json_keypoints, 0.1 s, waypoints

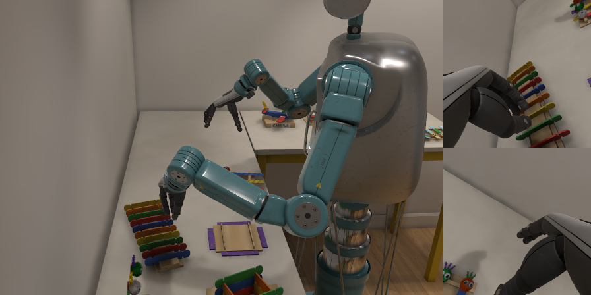R 457 -122 952, 0 0 -100, 100 0 0, 96, tips 15 -12 123, 21 106 124, 4 106 125. L 453 352 883, 4 -5 -100, -73 68 -6, 10, tips 15 -34 124, 24 -57 125, 6 -60 125. Base. Camera 56 1287 1508, 25 -88 -40, -96 -28 2
{"right": {"points": [456.8, -121.9, 1071.9, 398.8, -121.9, 951.9, 514.8, -121.9, 951.8], "thumb": [15.0, -12.0, 123.1], "index": [21.2, 105.6, 124.3], "middle": [4.0, 106.3, 125.3]}, "left": {"points": [448.2, 357.8, 1003.2, 442.4, 362.4, 882.5, 464.0, 342.4, 884.3], "thumb": [15.4, -34.0, 124.0], "index": [23.8, -57.4, 125.3], "middle": [6.4, -59.6, 124.8]}, "base": [0.0, 0.0, 0.000]}

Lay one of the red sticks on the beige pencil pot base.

{"right": {"points": [457.0, -121.4, 1071.7, 398.9, -121.4, 951.7, 514.9, -121.4, 951.6]}, "left": {"points": [456.6, 378.1, 985.1, 455.5, 378.7, 864.7, 468.9, 363.9, 866.1], "thumb": [16.4, -43.0, 121.0], "index": [22.8, -53.4, 123.3], "middle": [6.4, -55.6, 122.8]}, "base": [-0.1, 0.2, 0.000]}
